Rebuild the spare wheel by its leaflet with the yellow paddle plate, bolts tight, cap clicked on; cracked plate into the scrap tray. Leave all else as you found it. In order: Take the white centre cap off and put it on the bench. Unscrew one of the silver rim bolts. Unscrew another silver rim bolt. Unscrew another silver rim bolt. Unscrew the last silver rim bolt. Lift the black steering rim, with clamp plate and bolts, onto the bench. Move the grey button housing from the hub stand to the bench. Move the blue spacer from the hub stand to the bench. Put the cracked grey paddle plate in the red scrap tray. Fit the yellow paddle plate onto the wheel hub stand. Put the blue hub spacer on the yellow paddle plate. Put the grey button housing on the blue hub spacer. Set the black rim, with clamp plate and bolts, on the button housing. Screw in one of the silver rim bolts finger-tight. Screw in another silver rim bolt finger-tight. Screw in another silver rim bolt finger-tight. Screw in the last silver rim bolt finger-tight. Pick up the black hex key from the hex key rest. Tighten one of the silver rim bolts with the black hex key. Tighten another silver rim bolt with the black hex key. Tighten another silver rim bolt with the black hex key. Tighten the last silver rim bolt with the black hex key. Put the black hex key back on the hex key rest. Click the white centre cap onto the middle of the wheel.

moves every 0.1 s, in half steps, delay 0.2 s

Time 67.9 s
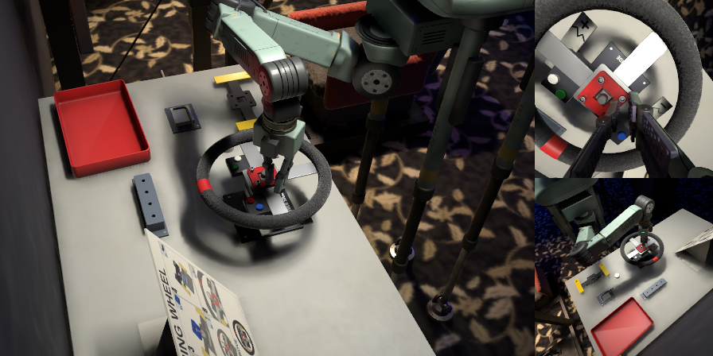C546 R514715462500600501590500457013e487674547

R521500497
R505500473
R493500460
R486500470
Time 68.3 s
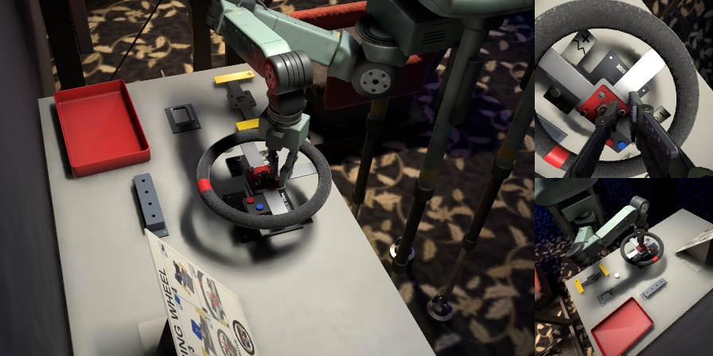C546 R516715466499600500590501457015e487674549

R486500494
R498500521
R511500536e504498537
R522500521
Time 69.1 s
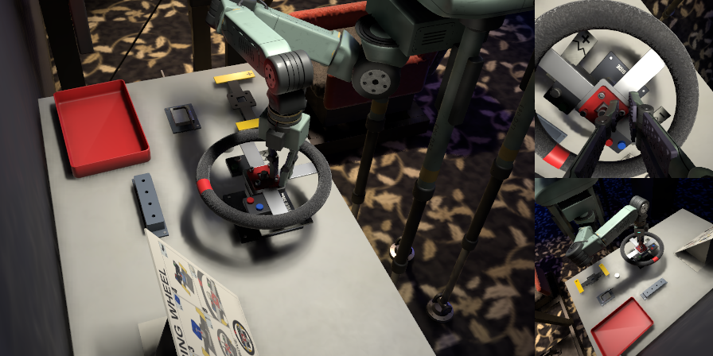C546 R516715466499600501590501457015e487673548

R486500494
R498500521
R511500536
R522500521
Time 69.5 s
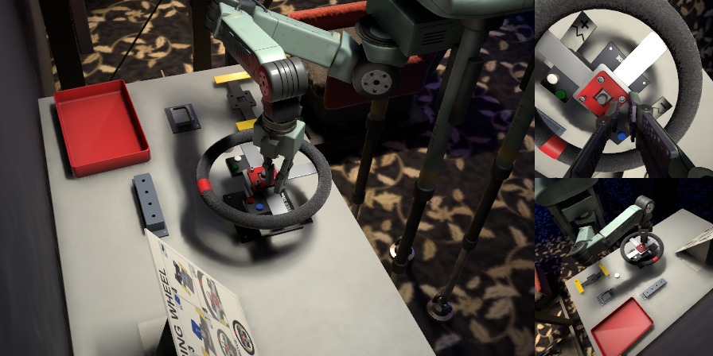C546 R514715462500600500590500457013e487674547

R523500498
R505500473
R493500460
R486500470
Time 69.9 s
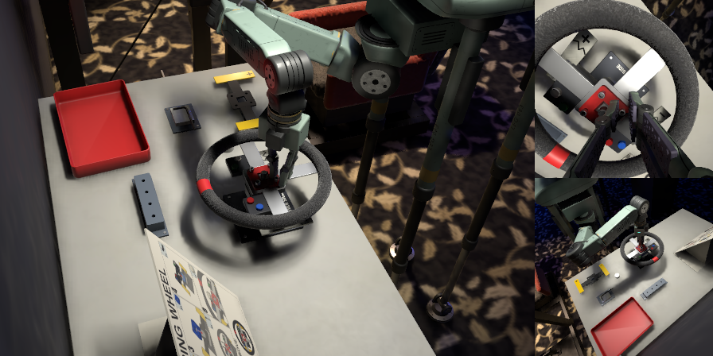C546 R516715466499600501590501457015e487673548

R486500494
R498500521
R511500536
R522500521
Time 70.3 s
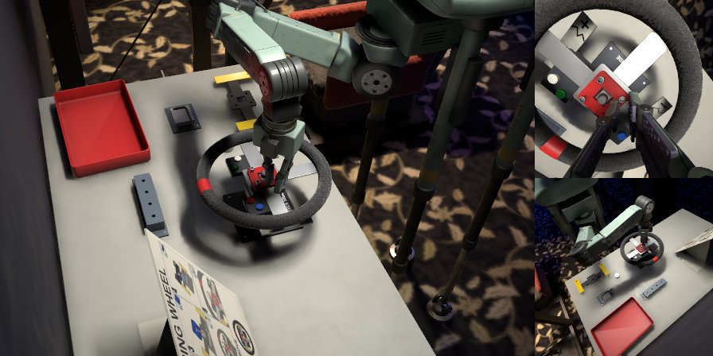C546 R514715462500600500590500457013e487674547

R523500498
R507500475
R493502460
R486500470
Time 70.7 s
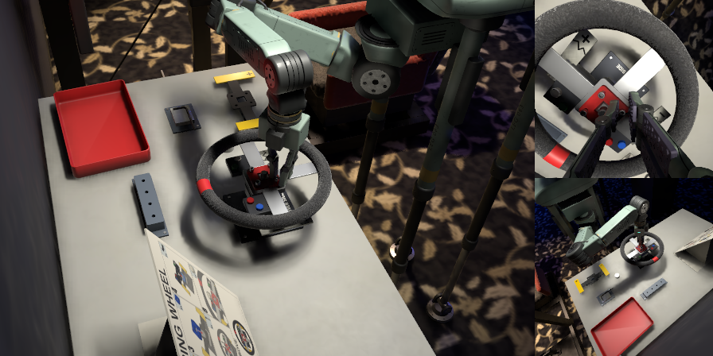C546 R516715466499600501590501457015e487673548

R485500492
R498500521
R511500536
R522500521e503492519
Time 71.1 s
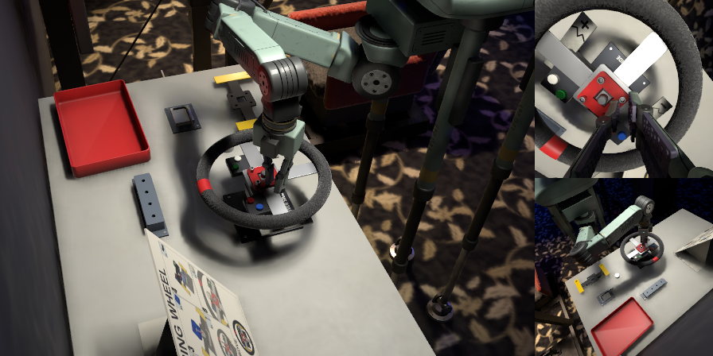C546 R514715462500600500590500457013e487674547

R523500498
R507500475
R493500460
R484500468
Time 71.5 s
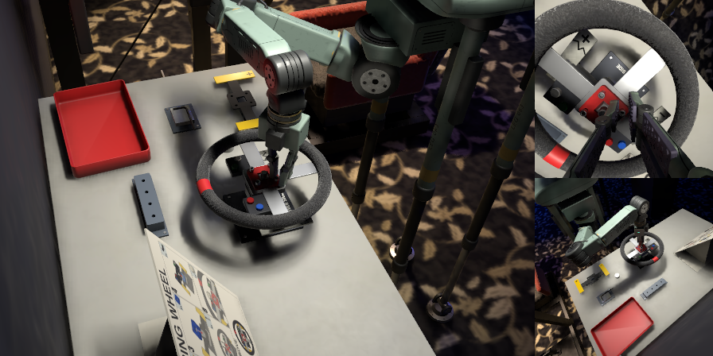C546 R516715466499600500590501457015e487673548

R486500494
R498500521
R511500536
R522500521
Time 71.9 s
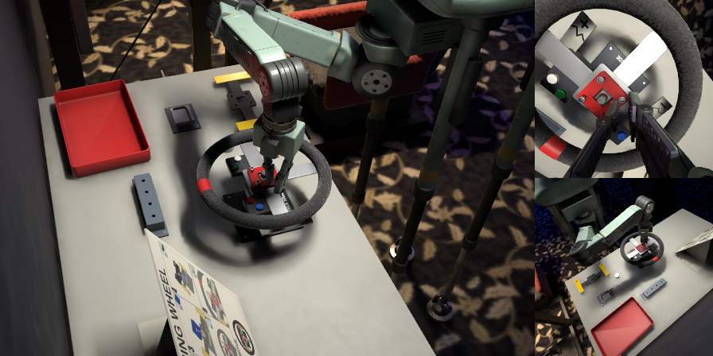C546 R514715462500600500590500457013e487674547

R523500498
R505500473
R492500459
R486500470
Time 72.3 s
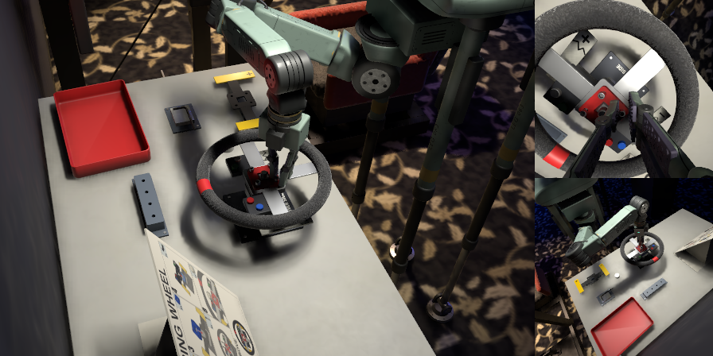C546 R516715466499600501590501457015e487673548

R483500491
R489500502
hold
hold
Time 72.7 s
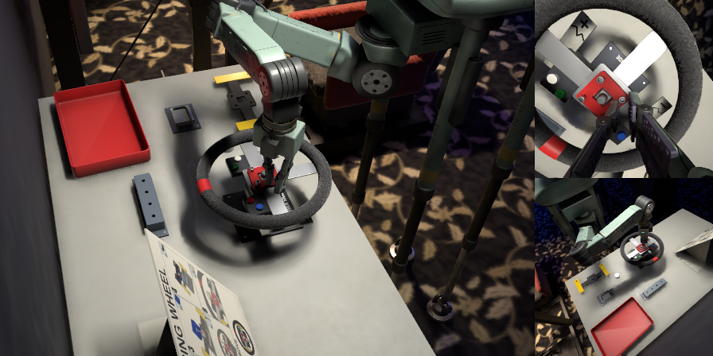C546 R513715461500600500590500457013e487674546

hold
R504500504
R510500507500500500494
hold
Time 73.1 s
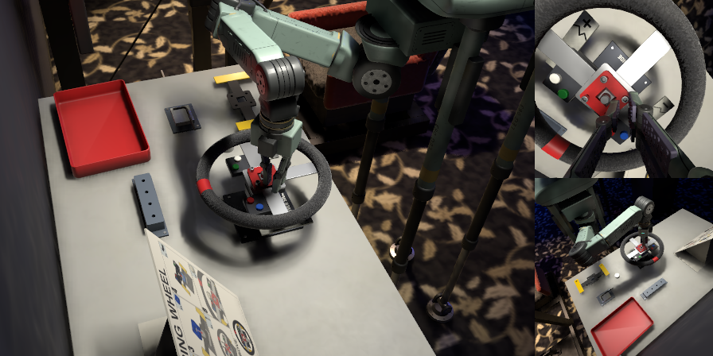C546 R513715462500600500590500457013e487674546

hold
R500500500
hold
hold
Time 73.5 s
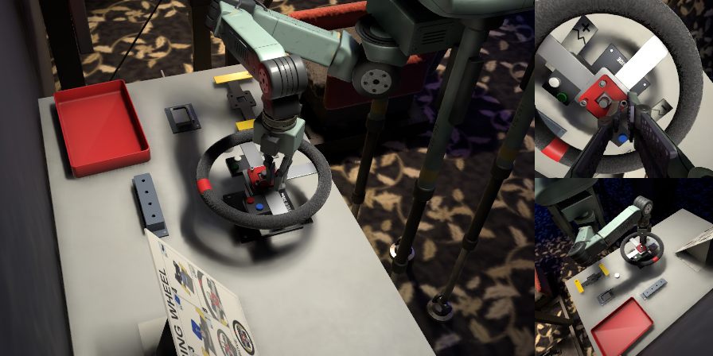C546 R514715463500600500590500457009e487674547

hold
R500496500
R500494500
hold
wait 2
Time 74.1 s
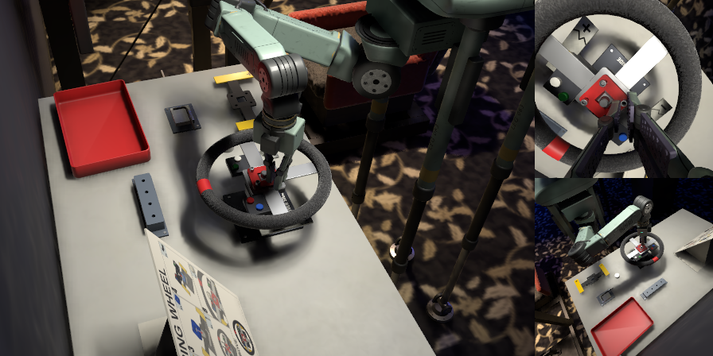C546 R514714463500600500590500457009e487673547

R500502500
R500504500500500500504
R500504500
R500500500
R500484500500506500500
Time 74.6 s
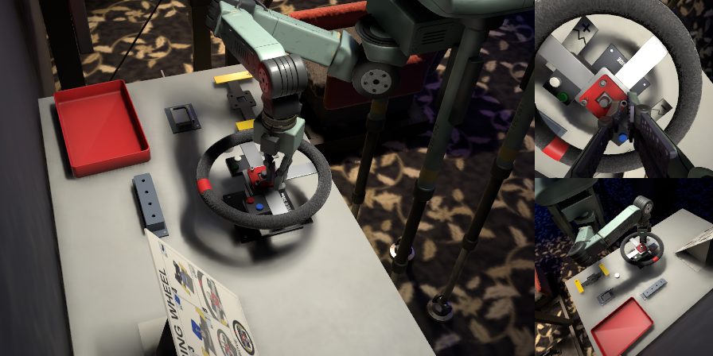C546 R514715463500600500590500457013e487674547

R499472501500514500500
R497476506500532500500
R493488507500556500540
R491498508500576500540e519460523
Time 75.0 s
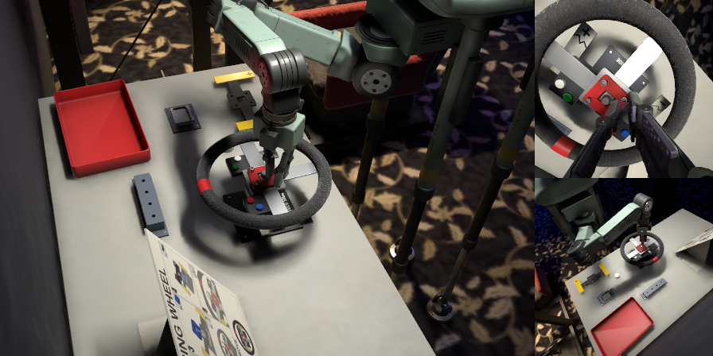C546 R514711463500600500584500446013e488670547

R488502511500590500540e519464526
R490502512500596500540e508488520
R488502511500598500540e504498516
R488504511500598500540e501504516
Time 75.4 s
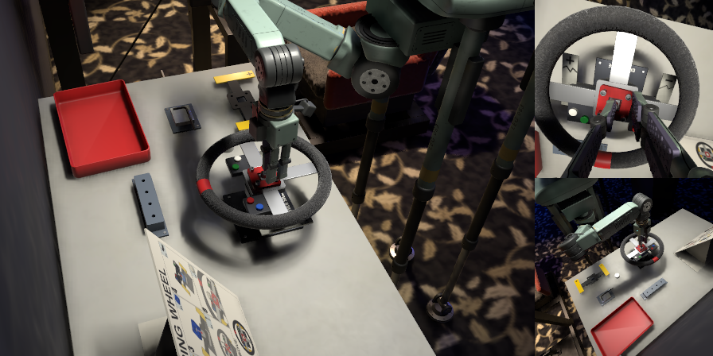C546 R512711465500600500535500406032e491665552

R488504511500594500540e504498516
R491508508500574500540e498508510
R494510505500554500540e494514505
R497508503500528500534
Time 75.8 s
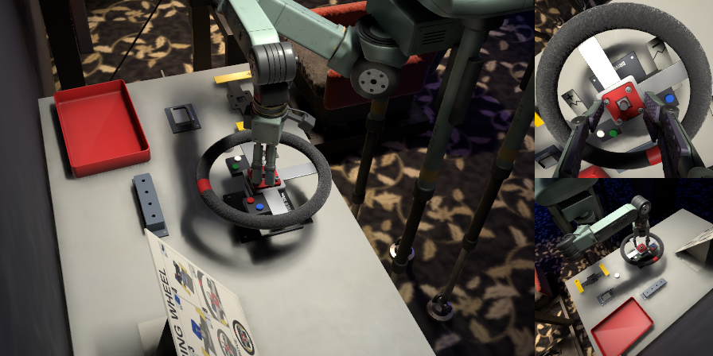C546 R509712467500600500469500405068e491665555

R499502501500508500500
hold
hold
hold
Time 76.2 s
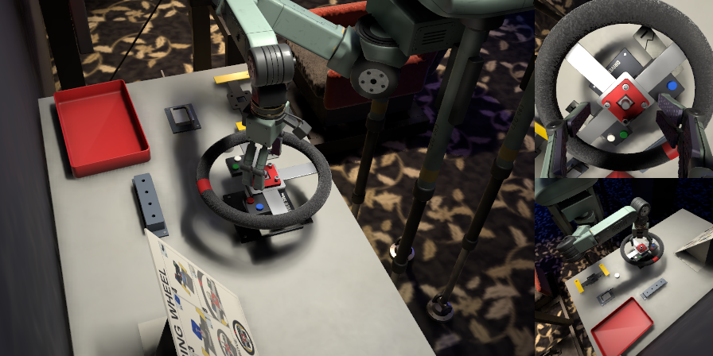C546 R509713468500600500457500410102e491666555

R500522500
R500542500
R499542501
R500526503
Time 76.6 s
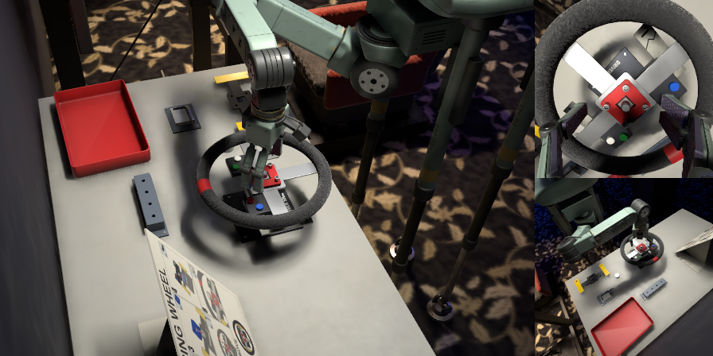C546 R509717468500600500457500410102e490668556

R500512500
hold
hold
R501500499
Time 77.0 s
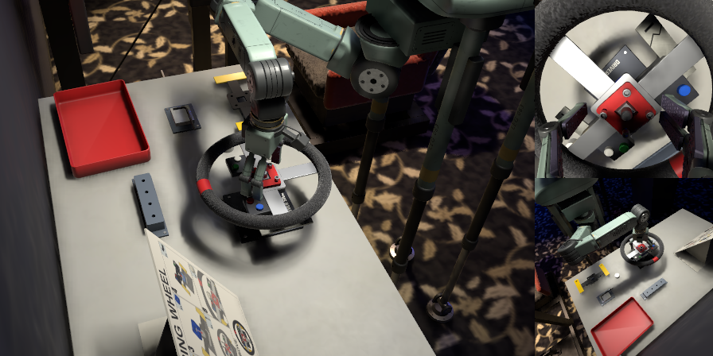C546 R509721468500600500457499410102e490669556

R501496499501500499490
hold
R500498500
hold
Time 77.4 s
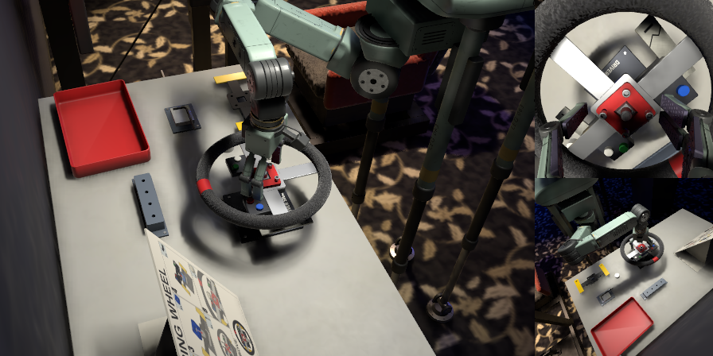C546 R509720468500600500457500410098e490669556

hold
hold
R501470501
R501438501
R501416501
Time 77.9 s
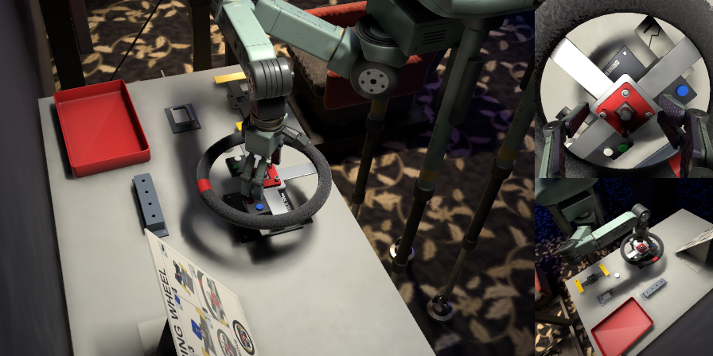C546 R509720468500600500457500410097e490669556

R501410499
R505422487
R514446474
R528474453e501486445
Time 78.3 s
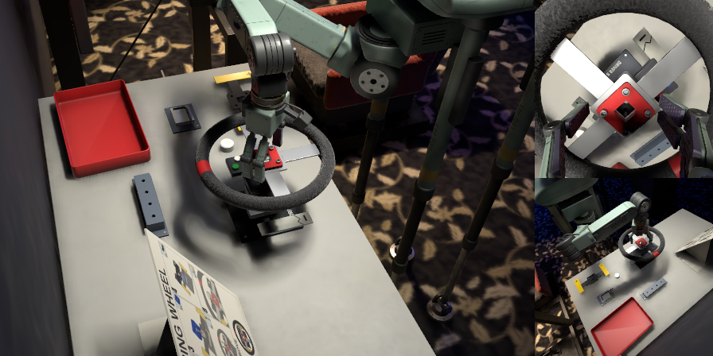C546 R509703468501600500457500410097e493661553

R537494434e489510420
R545506418e493510409
R549508414
R553508410
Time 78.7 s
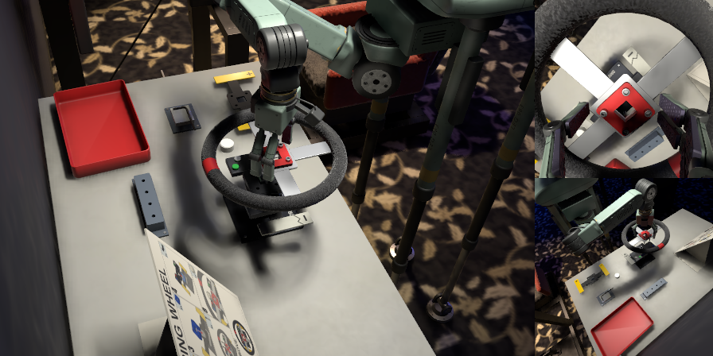C546 R515699456500600501457501410097e492661538

R552508412e513510401
R551508410e513526396
R551508410
R551508410
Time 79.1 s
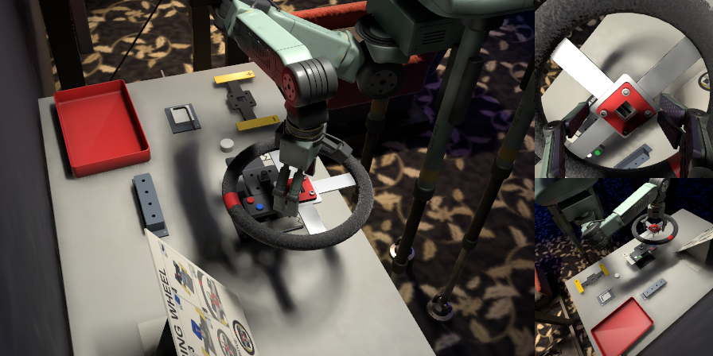C546 R527702437500600501457501410097e496663515

R550508413
R549520414
R544538421
R531562445
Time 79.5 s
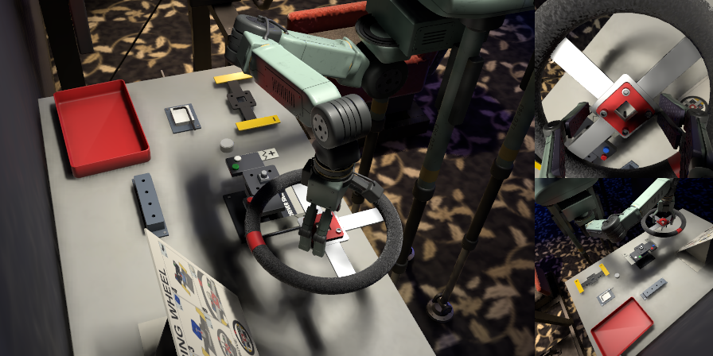C546 R538705417501600501457501410097e504665495

R518584467
R508594485
R502590496
R499576501
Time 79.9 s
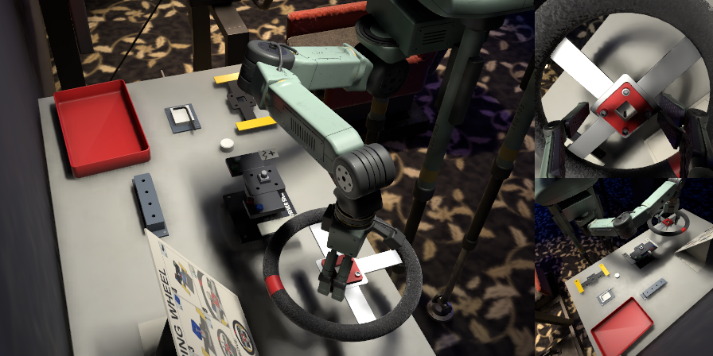C546 R544721406500600500457500410097e506673487

R498558504
R500544503
R500538500
R500536500
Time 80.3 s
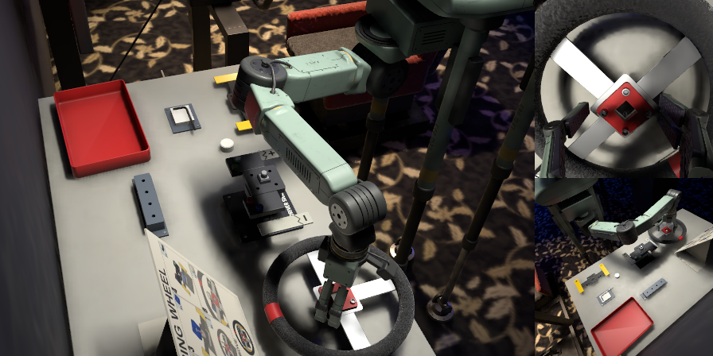C546 R544738406500600500457500410097e504680487

R501532501
R500516500
hold
hold
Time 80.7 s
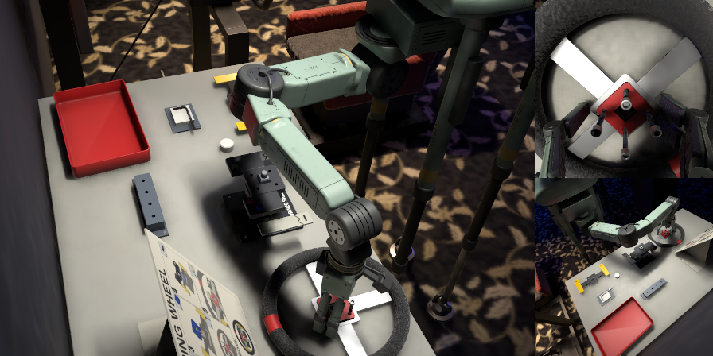C546 R544746406500600500457500410098e503683487

R500496500
hold
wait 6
R500500500500500500510
hold
